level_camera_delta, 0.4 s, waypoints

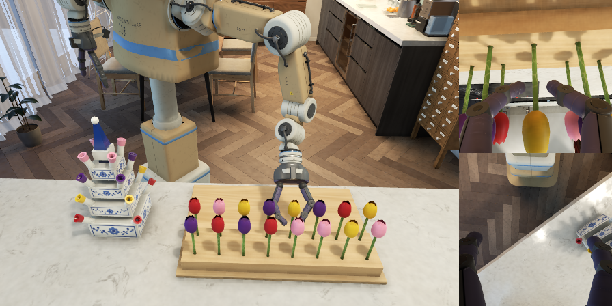R -441 374 963, 0 100 0, 73 0 -69, 126, tips 0 -74 146, 0 74 147. L 159 601 558, -2 67 -74, 100 0 -4, 26, tips 0 22 146, 0 -20 147. Base. Camera 714, 0 57 82, 100 0 0

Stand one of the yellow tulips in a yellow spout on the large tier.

R500500500500500500500 L500499500500500500487t500494500i500508500 B500500500
